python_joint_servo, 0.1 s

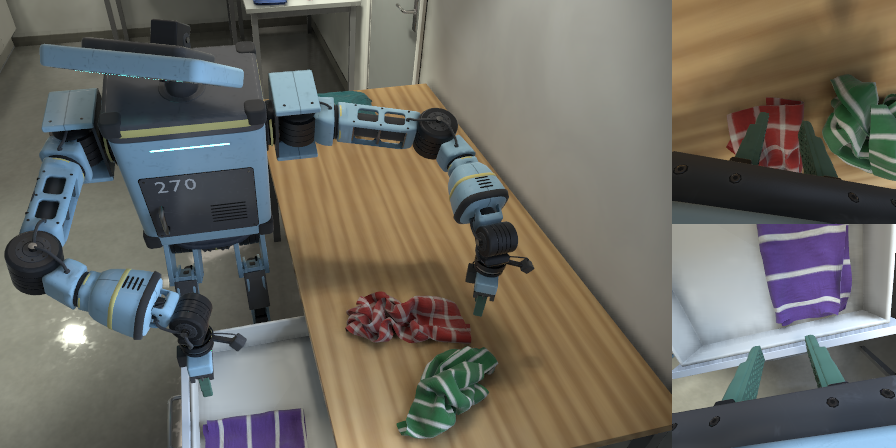R joints 94 13 -103 85 81 -73 -17, 462 -26 860, 0 0 -100, 100 2 0, 48. L joints 86 81 -92 76 -87 70 -122, 395 627 890, 1 -2 -100, 89 -45 1, 35. Torso joints 487. Base. Camera 1215 105 1893, -75 15 -64, 20 98 0
right.servo_j([1.643, 0.232, -1.806, 1.480, 1.406, -1.280, -0.295])
right.gripper.move(0.048)
left.servo_j([1.507, 1.409, -1.598, 1.330, -1.521, 1.217, -2.131])
left.gripper.move(0.035)
torso.move(0.487)
base.move(0.000, 0.000, 0.000)

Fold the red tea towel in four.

right.servo_j([1.641, 0.233, -1.807, 1.479, 1.406, -1.278, -0.296])
left.servo_j([1.564, 1.396, -1.684, 1.265, -1.493, 1.197, -2.209])
